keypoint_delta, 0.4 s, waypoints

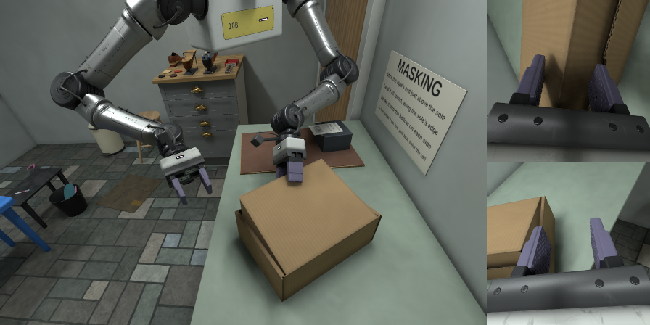R -142 353 377, 46 29 -84, -87 0 -48, 50. L 83 420 467, -7 61 -79, -35 73 59, 55. Base. Camera 564, -6 60 80, 100 9 0

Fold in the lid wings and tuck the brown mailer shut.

R500500499 L497500508505496495500500501 B500500500
